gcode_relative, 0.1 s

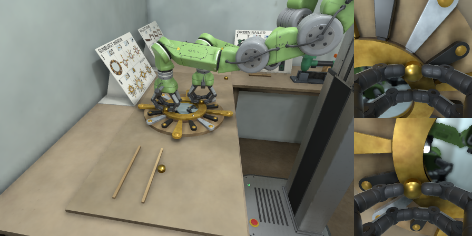R 466 -22 855, 1 -7 -100, 99 11 0, 18, tips 18 -17 131, 18 17 129, -18 5 129, -18 -5 129. L 602 73 855, -1 -7 -100, 98 -20 0, 17, tips 19 16 130, 18 -17 130, -18 -5 129, -18 5 129. Base. Camera 420 865 1304, 15 -84 -52, -98 -17 0

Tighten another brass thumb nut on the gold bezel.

T1 G91 G1 X-1.0 Y-0.1 Z0.0 A-0.1 B0.0 C-3.5 S2.6
T2 G91 G1 X-1.3 Y0.4 Z-0.1 A-0.1 B0.0 C-3.3 S2.5
